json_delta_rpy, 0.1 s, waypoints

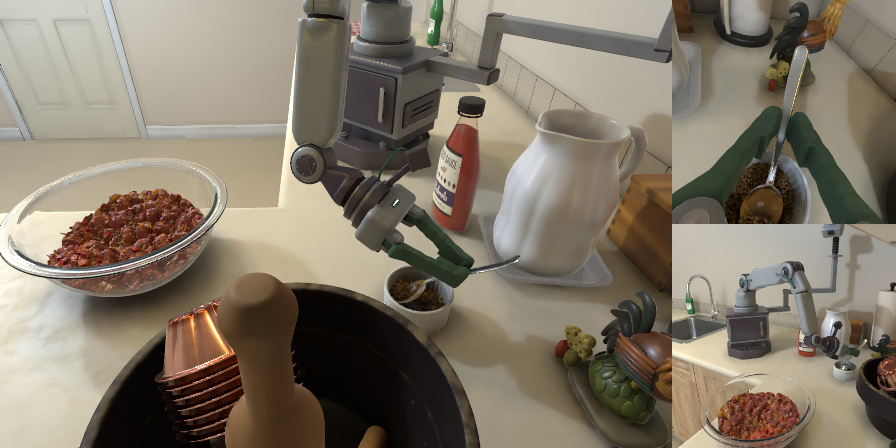R 359 389 97, -20 89 -40, 97 22 2, 7. Camera 732 530 432, -60 -54 -59, -67 74 1

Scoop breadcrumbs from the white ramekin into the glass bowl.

{"arm": {"position": {"x": -2.1, "y": 6.8, "z": -5.9}, "rotation": {"roll": -4.8, "pitch": -0.8, "yaw": 0.0}, "grip": 0.00}}
